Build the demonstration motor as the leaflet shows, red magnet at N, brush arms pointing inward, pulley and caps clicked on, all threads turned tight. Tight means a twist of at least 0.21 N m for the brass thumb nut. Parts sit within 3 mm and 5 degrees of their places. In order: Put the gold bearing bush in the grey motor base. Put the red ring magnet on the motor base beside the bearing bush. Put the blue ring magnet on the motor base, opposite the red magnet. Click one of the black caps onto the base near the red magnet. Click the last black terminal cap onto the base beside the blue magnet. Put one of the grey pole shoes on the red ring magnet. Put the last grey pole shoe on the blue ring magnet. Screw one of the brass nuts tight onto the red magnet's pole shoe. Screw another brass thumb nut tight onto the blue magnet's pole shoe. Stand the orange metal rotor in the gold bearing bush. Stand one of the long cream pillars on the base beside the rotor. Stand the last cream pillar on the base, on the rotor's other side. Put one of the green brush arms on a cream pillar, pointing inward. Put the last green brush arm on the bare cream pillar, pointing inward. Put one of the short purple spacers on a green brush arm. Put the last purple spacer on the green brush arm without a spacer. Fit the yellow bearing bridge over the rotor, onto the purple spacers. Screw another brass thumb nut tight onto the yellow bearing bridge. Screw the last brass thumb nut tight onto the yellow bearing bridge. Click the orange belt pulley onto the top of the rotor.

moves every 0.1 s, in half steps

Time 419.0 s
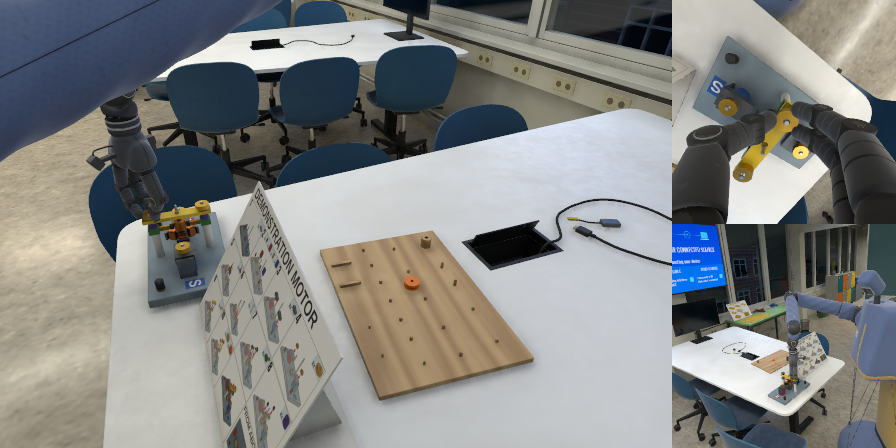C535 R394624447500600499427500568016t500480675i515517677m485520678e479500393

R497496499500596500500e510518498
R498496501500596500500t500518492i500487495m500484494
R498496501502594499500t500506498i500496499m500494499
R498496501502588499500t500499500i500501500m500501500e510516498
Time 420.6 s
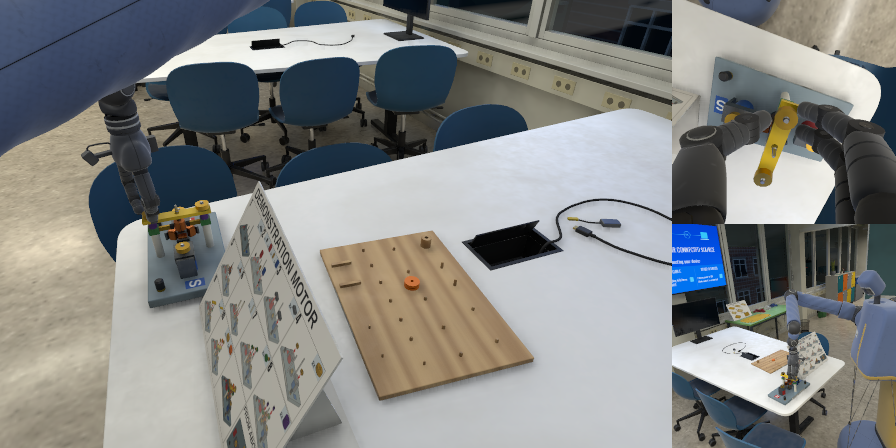C535 R394624447500600500436500577030t500473676i515525678m485526678e478498393

R501498502500402500500i500501500e494480496
R501498502500400500500
R499496503500400500500e492476497
R496496502500400500500
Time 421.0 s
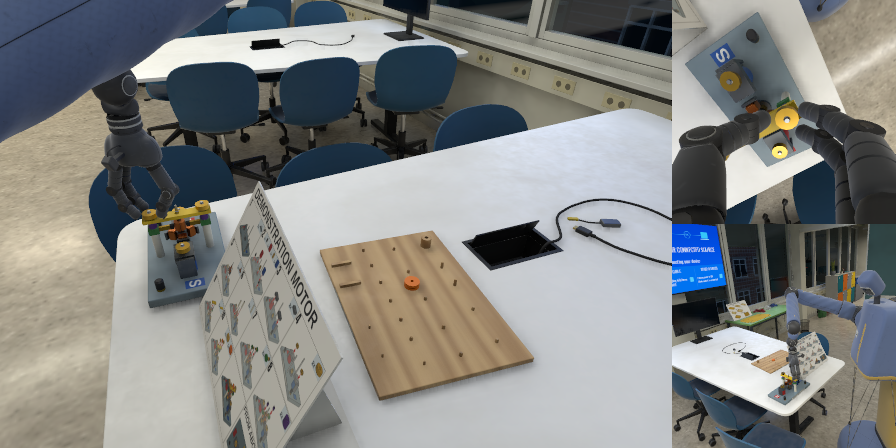C535 R394624447499600500401500515030t500473676i515526678m485526678e476493392

R496498502502402499500
R498498501501402497500e489480501
R498498501499402498500
R496498502499400498500e485474500
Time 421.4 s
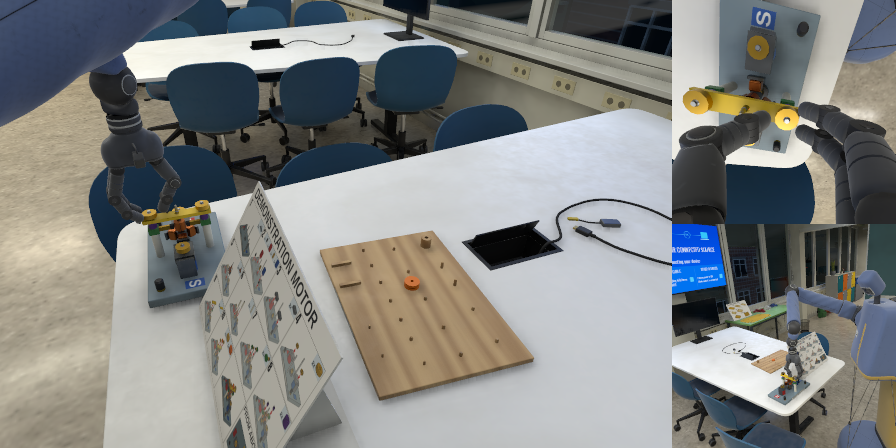C535 R394624448500600499416500446030t500473676i515526678m485526678e473489393

R495498503500398500500
R495496503500400500500e485476500
R496496502500402500500
R496498500502402499500e484472499
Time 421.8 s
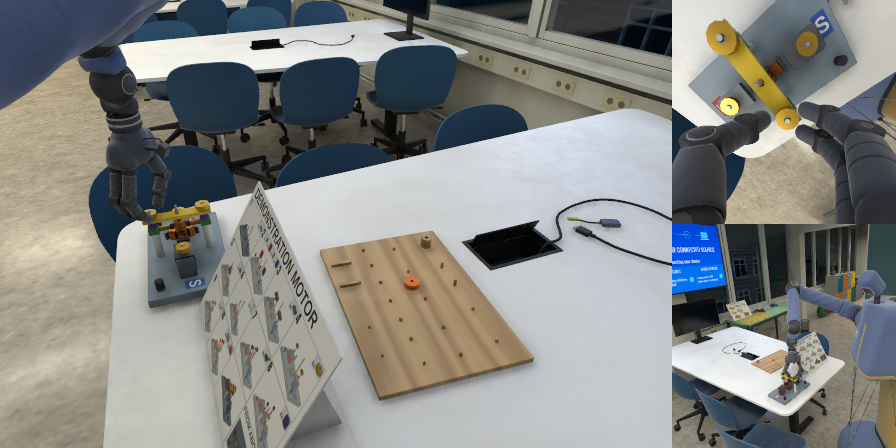C535 R394624448500600499473499404030t500473676i515526678m485526678e470483393

R496498500500400500500
R496496500500400500500
R493498499500400500500e483478501
R495498498502402499500
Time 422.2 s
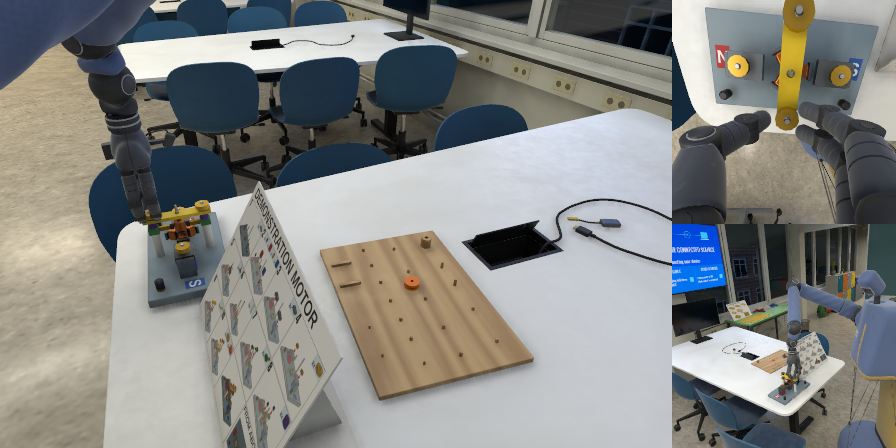C535 R393624448500600500544500410030t500473676i515526678m485526678e466477393

R495496498502402499500
R497498497499400498500e480476500
R497498497499400498500
R495496498500400500500e478474499
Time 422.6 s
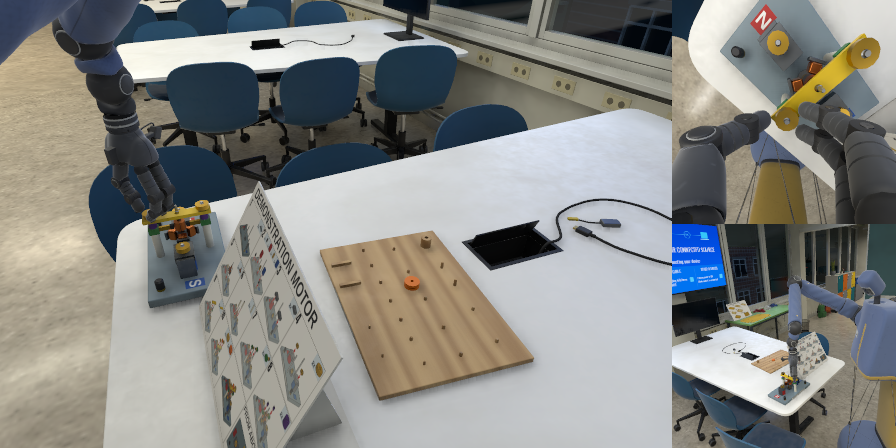C535 R393624448500600500592500461030t500473676i515526678m485526678e461471393

R496498495500400500500
R497498497500400500500
R498500496500400500500e476476500
R499500498500402500500
